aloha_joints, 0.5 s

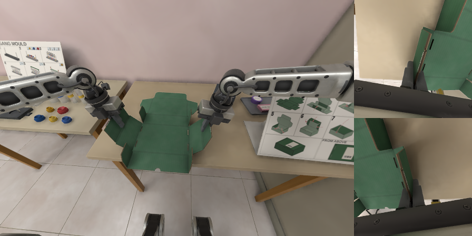R joints 98 36 -108 105 -82 64 -114, 427 -91 83, 0 21 -98, -2 -98 -21, 2. L joints 81 62 -87 105 -87 79 -139, 430 256 85, 0 -20 -98, -1 -98 20, 2. Torso joints 379. Base. Head 3 46. Camera 120 4 453, 70 4 -72, 5 -100 0
[1.411, 1.088, -1.511, 1.824, -1.510, 1.376, -2.434, 0.02, 1.705, 0.633, -1.891, 1.826, -1.436, 1.122, -1.985, 0.02, 0.379, 0.000, 0.000, 0.000, 0.051, 0.799]

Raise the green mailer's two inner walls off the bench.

[1.518, 0.896, -1.569, 1.869, -1.572, 1.482, -2.180, 0.00, 1.775, 0.370, -1.888, 1.708, -1.390, 1.238, -1.846, 0.00, 0.379, 0.000, 0.000, 0.000, 0.052, 0.798]
